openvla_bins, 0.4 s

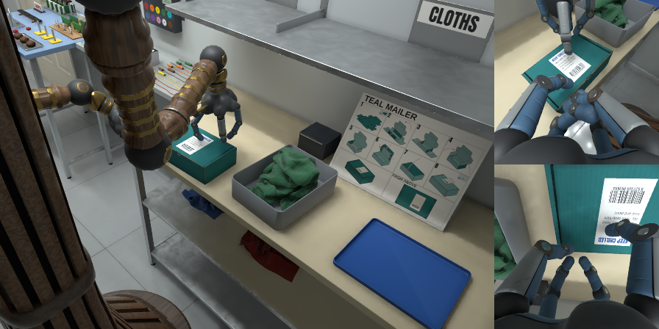R -83 -103 1370, 7 78 62, -8 -61 79, 20, tips 0 -20 179, 78 4 177, 0 20 179, -20 0 178. L -296 -100 1333, 79 44 42, 46 3 -89, 0, tips 0 -21 148, 23 0 179, 0 22 107, -12 0 178. Base. Camera 1733, 4 -79 -61

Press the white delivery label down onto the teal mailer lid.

116 146 125 128 128 128 26 128 128 128 133 125 128 128 128 128 128 128 128 82 119 105 129 127 128 0 128 128 128 128 128 128 128 128 128 128 128 128 128 128 128
